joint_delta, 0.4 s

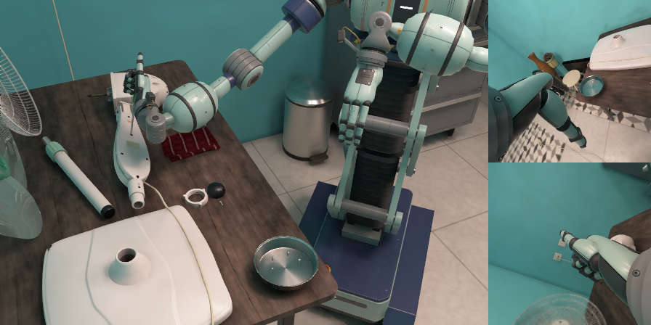R joints 49 29 -4 36 101 109 14, 477 -700 272, -3 -95 31, -100 0 -7, 0, tips 69 93 80, 22 40 61, 5 39 59, -12 36 54. L joints 92 14 -81 107 56 -99 87, 518 -42 298, 0 0 -100, -100 0 0, 96, tips 15 12 123, 21 -106 124, 4 -106 125, -13 -107 122. Torso joints 392. Camera 1496 97 982, -71 -29 -64, -38 93 0

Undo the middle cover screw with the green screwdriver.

R484500499517500482504500t495503500i500504496m500505494r500503495 L500498499496500500499500
